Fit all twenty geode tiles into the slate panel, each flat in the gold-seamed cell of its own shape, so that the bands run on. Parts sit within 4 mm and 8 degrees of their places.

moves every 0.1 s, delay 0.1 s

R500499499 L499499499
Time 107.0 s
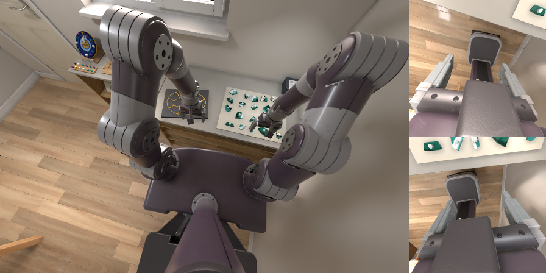C569 R573669323500600501598500482094e564546300 L482660335500600499598500482094e470540306

B500500503
B501499510
R499499499 B503499520
B505498530
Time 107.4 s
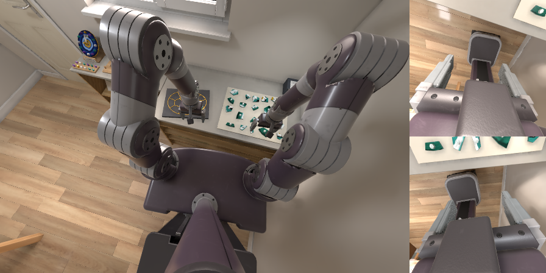C569 R573669323500600501598500482094e565546300 L482660335500600499598500482094e470540306

L500500500 B506498540
B507497549
B508497557
B509497564
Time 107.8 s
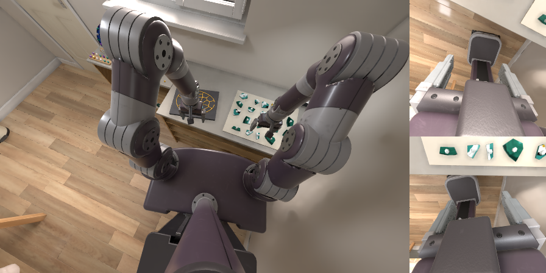C569 R573669323500600501598500482094e565546298 L483660335500600499598500482094e471540306

B509497570
B510496576
B511496580
B512496582
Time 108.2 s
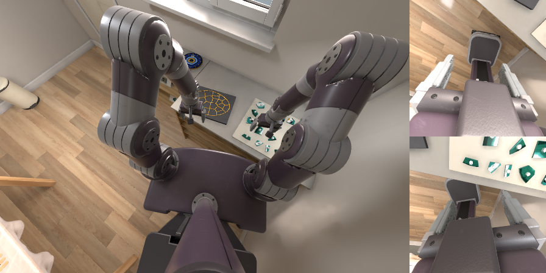C569 R573669323500600501598500482094e566546298 L483660335500600499598500482094e471540306

B512496584
B512495584
B512496583
B511496580
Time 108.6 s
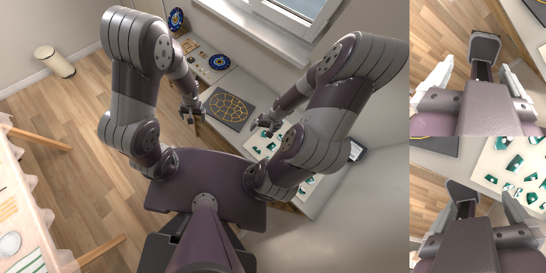C569 R573669323500600501598500482094e565546297 L483660335500600499598500482094e471540306

B511496577
B510496572
B509497566
B508497558
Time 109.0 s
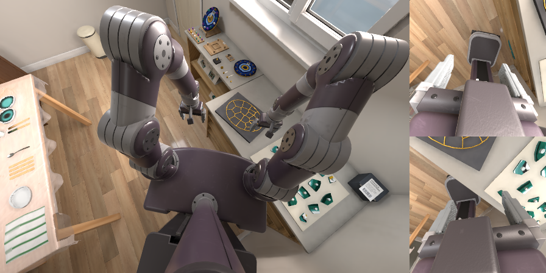C569 R573669323500600501598500482094e565546298 L482660335500600499598500482094e471540306

B507497550
B506498542
B504498533
B503499523
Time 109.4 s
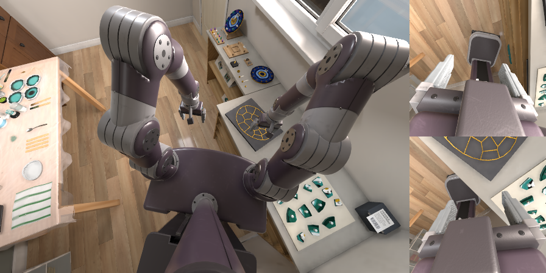C569 R573669323500600501598500482094e565546299 L482660335500600499598500482094e470540306

B502499512
hold
hold
hold
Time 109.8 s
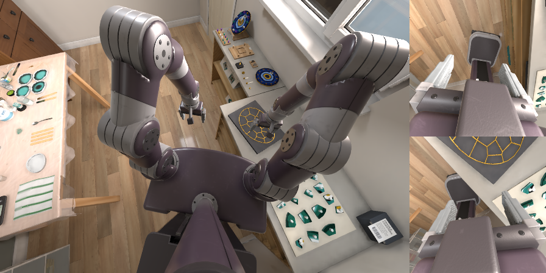C569 R573669323500600501598500482094e564546300 L483660335500600499598500482094e470540306

hold
hold
hold
R500504499e500505500 L499504499e500505500
R500512499e500512500 L500512499e500512500
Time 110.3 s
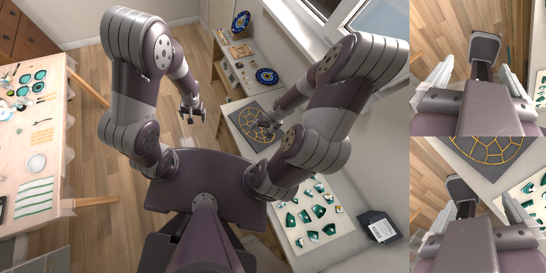C569 R573669323500600501598500482094e565546300 L483660335500600499598500482094e470540306

R499520499e500520501 L500520499e500520501
R499525499e501524503 L500525499e501524503
R499525499e501525503 L499525499e501524503
R500522499e500523501 L499523499e500522501
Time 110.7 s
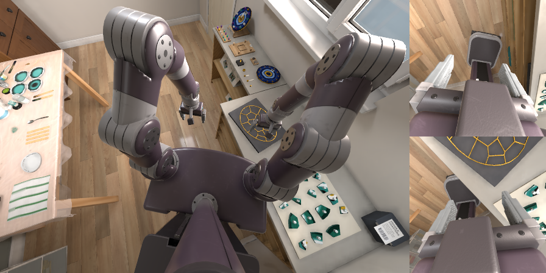C569 R573670323500600501598500482094e565546301 L483661335500600499598500482094e470540307

R500520499e500522499 L499521498e500522500
R500520499e500522499 L499521498e500522499
R499518499e499520498 L500518499e499520497
R499511499e498513496 L500510500e498514495
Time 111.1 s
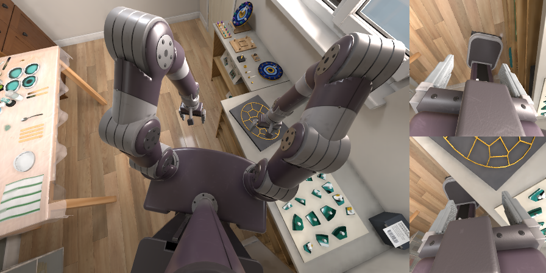C569 R573670323500600501598500482094e565546301 L482662335500600499598500482094e470540307

hold
hold
hold
hold
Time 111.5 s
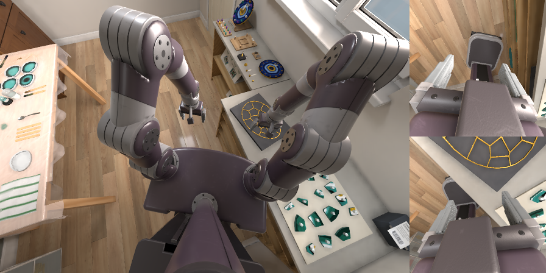C569 R573668323500600501598500482094e564546300 L483660335500600499598500482094e470540306

hold
R505495499500505500460
R511490498499512500460
R522481498499523500460
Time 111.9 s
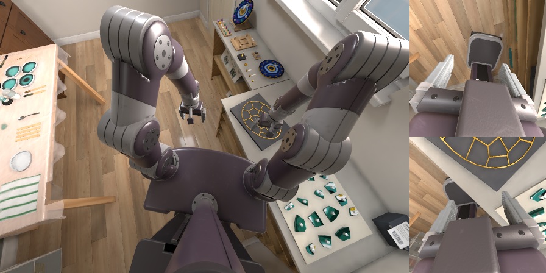C569 R574667323500600501597500477077e565546299 L483660335500600499598500482094e470540306

R532473499500532500460
R537469499500537500468
R536470499500536500500
R528477499499528499500
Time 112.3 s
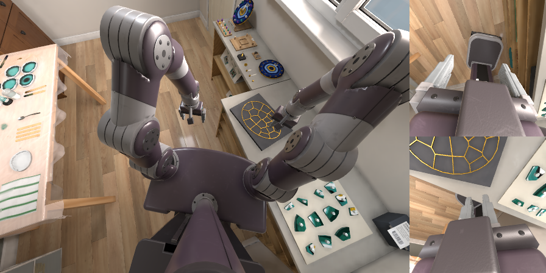C569 R587657323499600500578501437021e569541292 L483660335500600499598500482094e470540306

R518485499499518499500
R508493499
R502497499500503500500
hold
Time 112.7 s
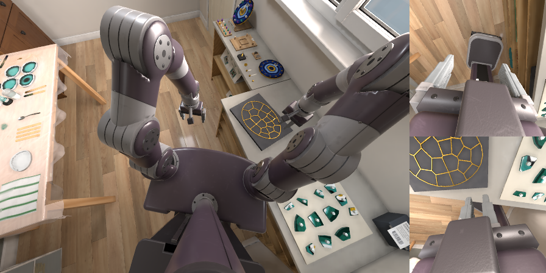C569 R594651323500600500562500421021e570539288 L483660335500600499598500482094e470540306

hold
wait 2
R498499499
hold
hold
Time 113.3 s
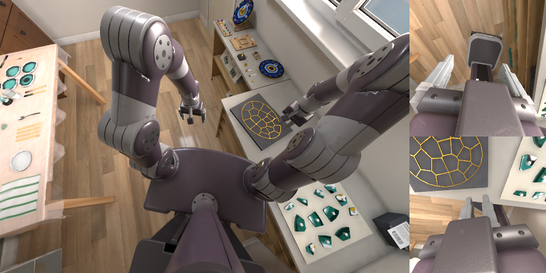C569 R594651322500600500561500421021e570539288 L483660335500600499598500482094e470540306

R499499498
hold
hold
R500497494
R502494486500501500500
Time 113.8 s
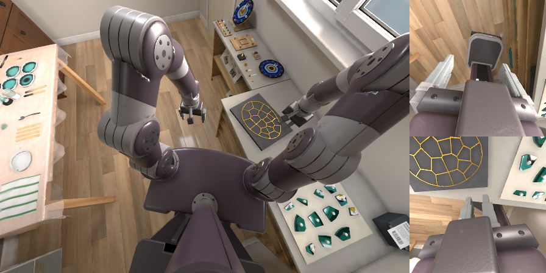C569 R594651322500600500561500421021e570539288 L483660335500600499598500482094e470540306

R504488473500503500500
R506484461500505500500
R508481453500507499500
R509479449500507499500
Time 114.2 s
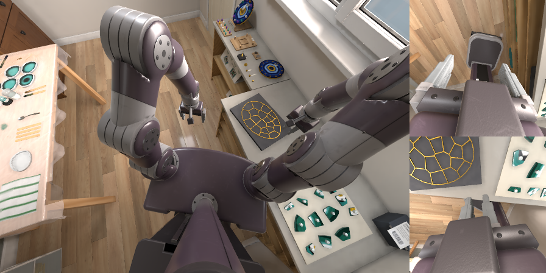C569 R596647312499600500558501418021e568535279 L482660335500600499598500482094e470540306

R509479448499507500500
R508479447499507500500
R509479448499507500500
R509479448499507500500
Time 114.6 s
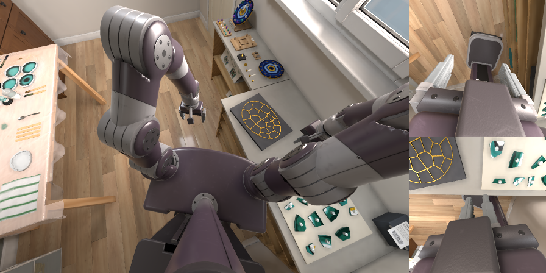C569 R599639291500600501549501413021e561530265 L483660335500600499598500482094e470540306

R508480451498506500500
R508482456498505500500
R506487467499504500500
R504492479499503500500
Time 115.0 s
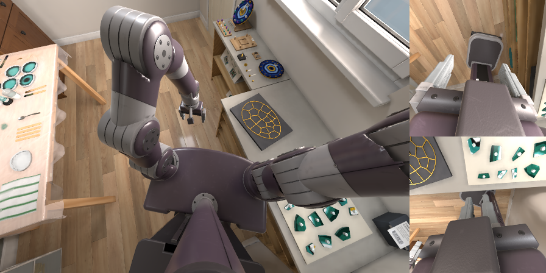C569 R603631271500600501541501409021e553528257 L483660335500600499598500482094e470540306

R502495490
hold
hold
hold
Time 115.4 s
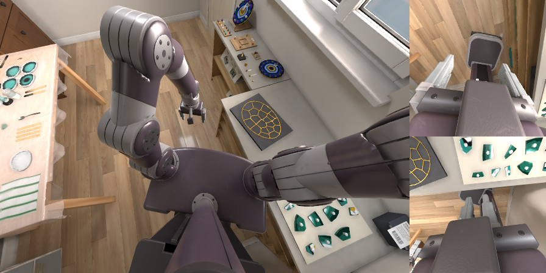C569 R604629266500600501539501408021e551528257 L483660335500600499598500482094e470540306

hold
R510507491500486500500
R520514482500471500500
R525518478500464500500
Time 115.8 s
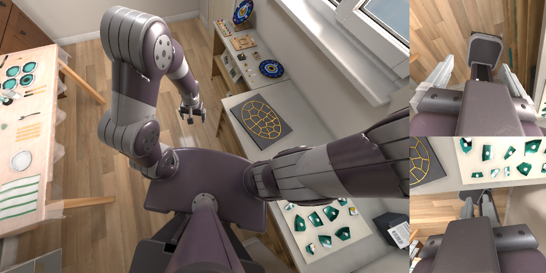C569 R606630265500600500545500411021e554528257 L483660335500600499598500482094e470540306

R524517479500466499500
R515511486500478499500
hold
hold
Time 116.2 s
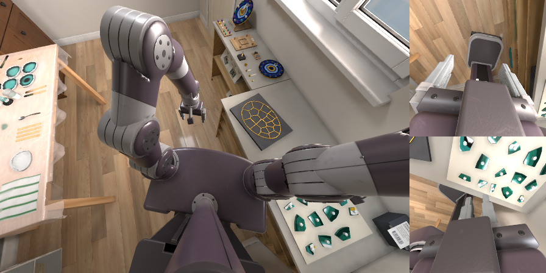C569 R614636257499600500579501439021e565530256 L482660335500600499598500482094e469540306

hold
hold
hold
R500499500
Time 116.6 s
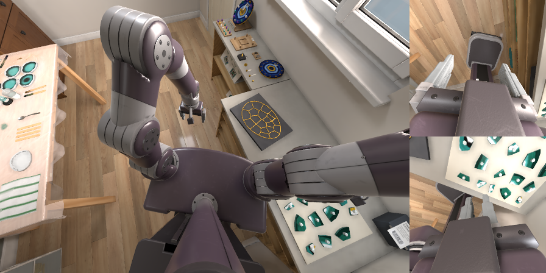C569 R615636257500600500580500439021e566530256 L483660335500600499598500482094e470540306

R500499500
hold
hold
R500505495500499500500
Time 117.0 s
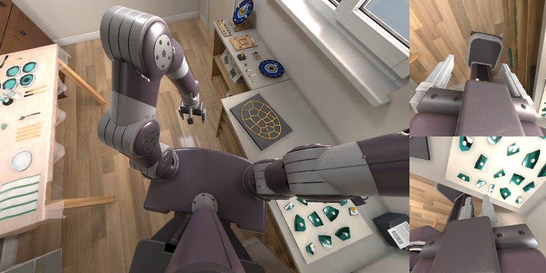C569 R615636257500600500580500439021e566530256 L483660335500600499598500482094e470540306

R500513488500497500500
R502526477501495500500
R503537467501494500500
R503545460500493499500
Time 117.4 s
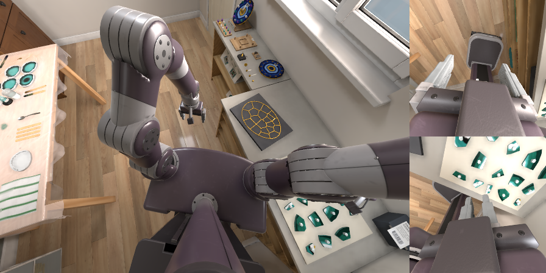C569 R616644250499600501583501444021e571532254 L483660335500600499598500482094e470540306

R504549456499491499500
R503551455499491499500
R503552454499491499500
R503552454499491499500
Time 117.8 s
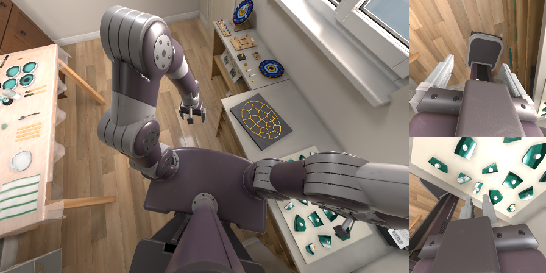C569 R617665232499600501589501454021e588543243 L482660335500600499598500482094e470540306

R504551455499491499500
R503548458499491499500
R502543462499492499500
R502531471499495499500
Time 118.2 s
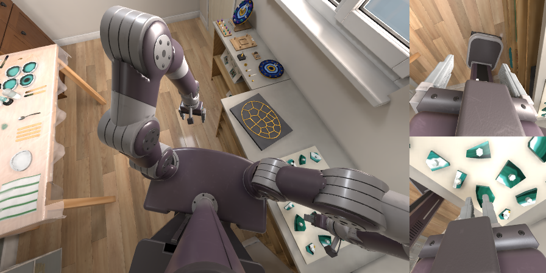C569 R619686214499600501594501466021e600561226 L482660335500600499598500482094e469540307

R501519482499497499500
R500508492
R500502498
hold
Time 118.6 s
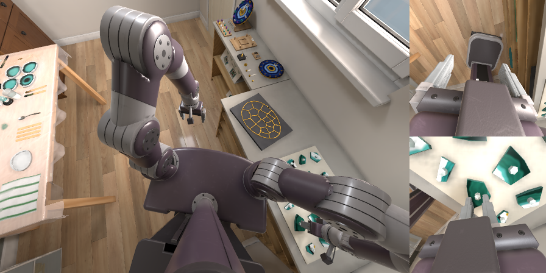C569 R619694208500600501595500470021e602570219 L482660335500600499598500482094e469540307

R500499500499500500500
R499499500
hold
R499501500
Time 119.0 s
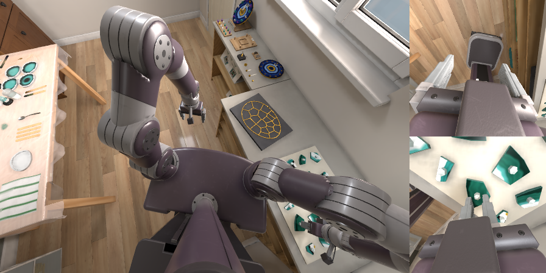C569 R619694207500600500595500470021e603570219 L482660335500600499598500482094e469540307

R498510499
R496518499500499500500
R497518499
R498512500
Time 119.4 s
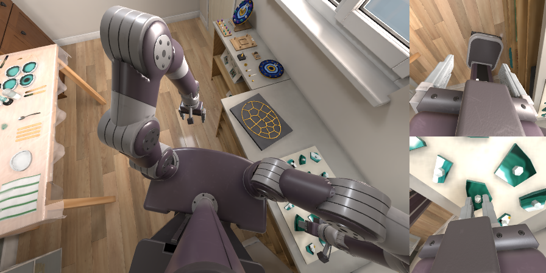C569 R619698207500600500595500470021e604574217 L482660335500600499598500482094e470540307

R499505500
R499501500
hold
hold
R500499501500500500479
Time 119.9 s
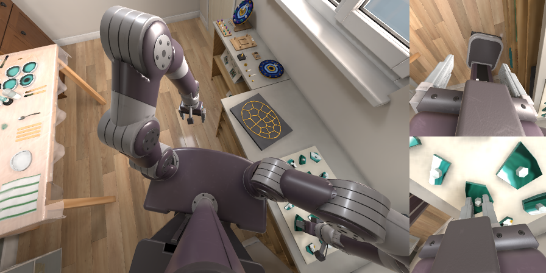C569 R618702207500600500596500470021e605577216 L482660335500600499598500482094e470540307

hold
hold
R499499500
R499497500
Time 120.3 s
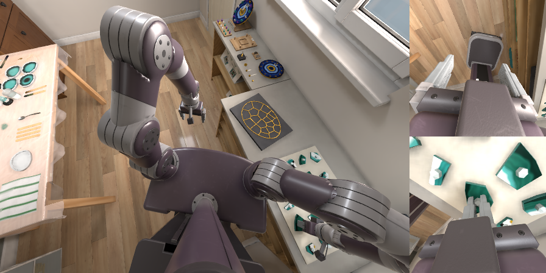C569 R619702207500600500596500470012e605577217 L482660335500600499598500482094e470540307

R499487500
R499477501
R497474507
R494476516500499500500
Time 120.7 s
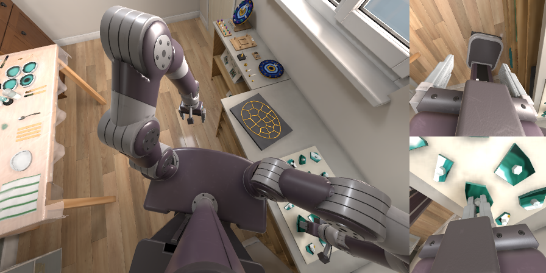C569 R618695207500600500596500470012e603573218 L482660335500600499598500482094e469540307

R489481532500498500500
R485487546500497500500
R481493556500497500500e511488532 Le500500499
R479497561501497500500
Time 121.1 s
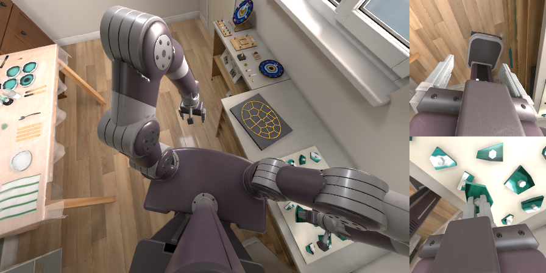C569 R614689222501600499596499473012e602564226 L482660335500600499598500482094e470541307

R478499562500497501500
R477500562500496501500
R477500562501496500500
R478499562501496500500
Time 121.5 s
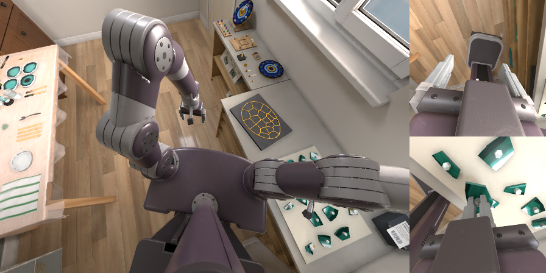C569 R606689248500600499598500478012e607562245 L482661335499600499598500482094e469541306

R479499562501496500500
R479500562501496500500
R479500562502496500500
R479500562502497500500
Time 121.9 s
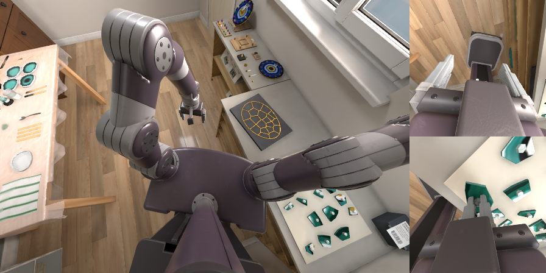C569 R598689274500600498599499483012e604563273 L482661335499600499598500482094e470541306

R479500562501497500500
R479500562501496501500
R480499563501496501500
R481499562501496500500
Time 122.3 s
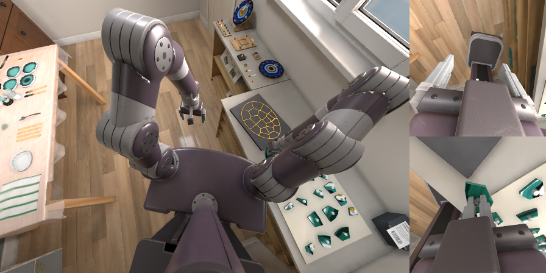C569 R589689300500600499599500488012e590563298 L483661335499600499598500482094e470541306

R480500562501496500500
R481500562501496500500
R481499564501496500500
R480499565501497500500
